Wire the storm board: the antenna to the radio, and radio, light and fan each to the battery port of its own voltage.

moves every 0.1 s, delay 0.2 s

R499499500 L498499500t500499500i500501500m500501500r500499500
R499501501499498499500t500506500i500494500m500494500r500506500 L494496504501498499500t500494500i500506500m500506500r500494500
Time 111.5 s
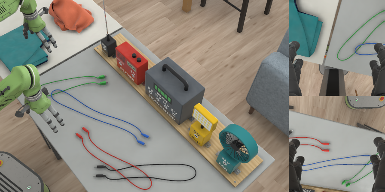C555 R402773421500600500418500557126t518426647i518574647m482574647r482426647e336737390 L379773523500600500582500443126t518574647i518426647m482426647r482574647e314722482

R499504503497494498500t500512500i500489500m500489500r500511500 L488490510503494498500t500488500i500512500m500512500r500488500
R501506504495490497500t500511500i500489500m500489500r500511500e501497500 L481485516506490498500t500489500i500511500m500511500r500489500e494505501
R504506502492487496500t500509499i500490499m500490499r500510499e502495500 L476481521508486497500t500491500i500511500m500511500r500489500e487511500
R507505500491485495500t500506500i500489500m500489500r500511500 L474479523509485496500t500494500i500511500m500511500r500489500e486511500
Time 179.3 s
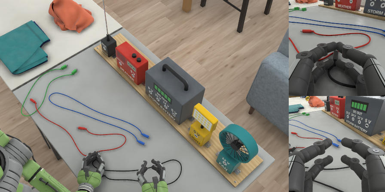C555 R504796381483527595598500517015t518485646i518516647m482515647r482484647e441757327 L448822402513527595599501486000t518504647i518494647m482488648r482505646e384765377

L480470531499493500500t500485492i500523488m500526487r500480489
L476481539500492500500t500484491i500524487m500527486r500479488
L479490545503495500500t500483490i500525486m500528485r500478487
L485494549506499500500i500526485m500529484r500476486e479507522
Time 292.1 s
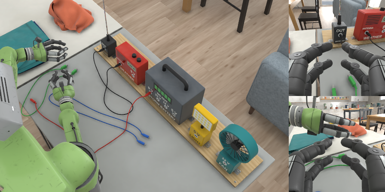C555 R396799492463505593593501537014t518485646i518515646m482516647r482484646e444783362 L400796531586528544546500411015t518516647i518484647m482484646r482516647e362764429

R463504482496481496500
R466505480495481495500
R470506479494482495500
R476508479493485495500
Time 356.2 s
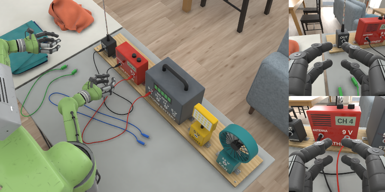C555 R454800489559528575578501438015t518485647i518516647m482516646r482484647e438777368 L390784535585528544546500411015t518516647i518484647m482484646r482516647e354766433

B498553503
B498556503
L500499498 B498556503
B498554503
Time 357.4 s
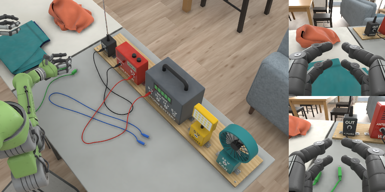C555 R404800518558527577580500439015t518485647i518516647m482516646r482484647e392777396 L338785563585528546548499412015t518516647i518484647m482484646r482516647e306766459

hold
hold
hold
hold
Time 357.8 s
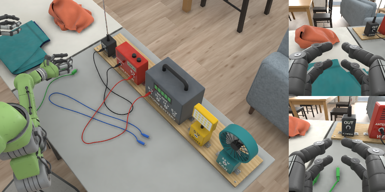C555 R405800518558527577580501440015t518485647i518516647m482516646r482484647e392777396 L339785563584528546548500412015t518516647i518484647m482484646r482516647e307766460

hold
hold
R500501499 L500501498
R500508499e500509501 L500508499e500509501
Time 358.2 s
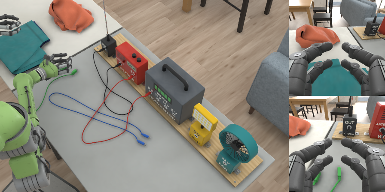C555 R405800518558528577580501440015t518485647i518516647m482516646r482484647e392777396 L339785563584528546548500412015t518516647i518484647m482484646r482516647e306766459

R500515499e500517500 L500515499e500517501
R500517499e500519500 L500517499e500519501
R500512499e500514501 L500512499e500514501
hold
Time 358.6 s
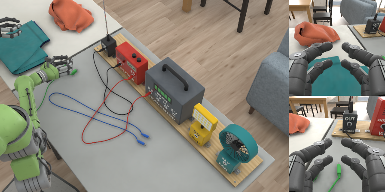C555 R405806518558528577580501440015t518485647i518516647m482516646r482484647e392783397 L339791563584528546548500412015t518516647i518484647m482484646r482516647e306772460

hold
hold
hold
hold
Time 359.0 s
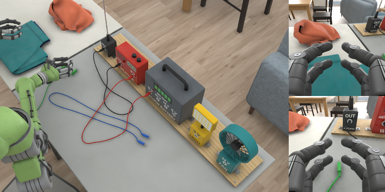C555 R405807518558527577580501440015t518485647i518516647m482516646r482484647e392784396 L339792563584528546548500412015t518516647i518484647m482484646r482516647e306773460

R502513498
R503525497
R502530498
R501528498500501500500
R501521498
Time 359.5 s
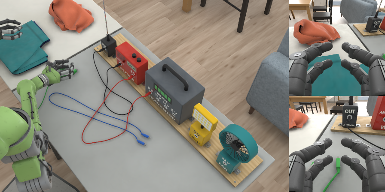C555 R405813518558528577580501440015t518485647i518516647m482516646r482484647e392786396 L339792563584528546548500412015t518516647i518484647m482484646r482516647e306773460

R500513499
R500506499
hold
hold
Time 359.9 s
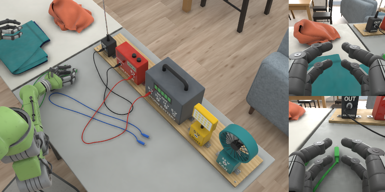C555 R405823517559528576579500439015t518485647i518516647m482516646r482484647e392789398 L339792563584528546548500412015t518516647i518484647m482484646r482516647e306773460

hold
Rt500505500i500495500m500496500r500505500
hold
Rt500505500i500495500m500496500r500505500
Rt500505500i500494500m500496500r500505500
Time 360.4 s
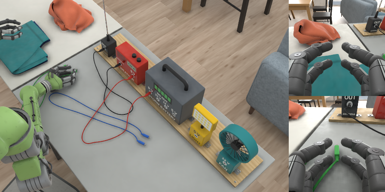C555 R405823517559528576579501439013t518486647i518515647m482515646r482485647e392789398 L339792563584528546548500412015t518516647i518484647m482484646r482516647e306773460

Rt500505500i500495500m500496500r500505500
Rt500505500i500494500m500498500r500503500
Rt500506497i500492496m500491496r500509496
Rt500513493i500480489m500479490r500521489
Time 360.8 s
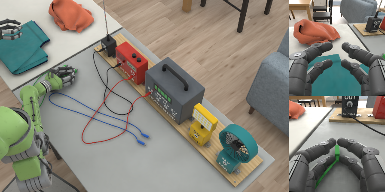C555 R405823517559528576579501439000t518493647i518508647m482511647r482490647e392789398 L339792563584528546548500412015t518516647i518484647m482484646r482516647e306773460

Rt500521488i500471482m500469483r500531482
Rt500522487i500469480m500467481r500533480
Rm500468481
hold
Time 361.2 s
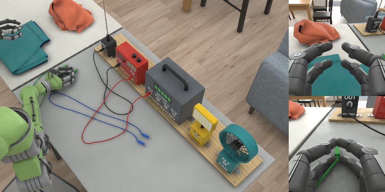C555 R405823517559528576579500439000t518496646i518506646m482509646r482492646e392789398 L339792563584528546548500412015t518516647i518484647m482484646r482516647e306773460

R501492498
R503479496500501500500
R510467491501503500500
R519462484501504501500
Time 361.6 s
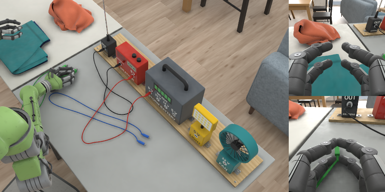C555 R406821517559528576579500439000t518496646i518506646m482509646r482493646e392788397 L339792563584528546548500412015t518516647i518484647m482484646r482516647e306773460

R529464479500505501500e509495482
R537471476500507501500e509503483 Le500500501
R539477479504508502500e508507486 Le500498501
R536481486509508503500
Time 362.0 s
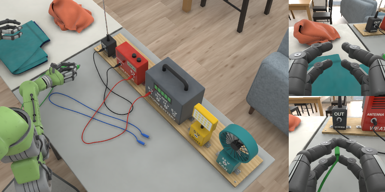C555 R415806510563528572575502434000t518496646i518506646m482509646r482493646e396786389 L339792563585528546548500412015t518516647i518484647m482484646r482516647e306774460

R529482494514506505500
R521483499517503506500
R516485501518501506500
R514486502518500507500
